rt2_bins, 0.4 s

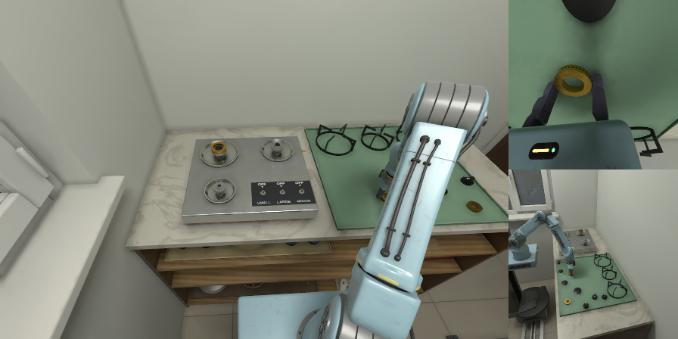R 485 -302 882, -1 0 -100, 0 100 0, 54. Base. Camera 20 180 1542, 68 -4 -73, -5 -100 0

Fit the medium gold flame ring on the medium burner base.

0 128 126 127 128 128 128 112 128 128 128
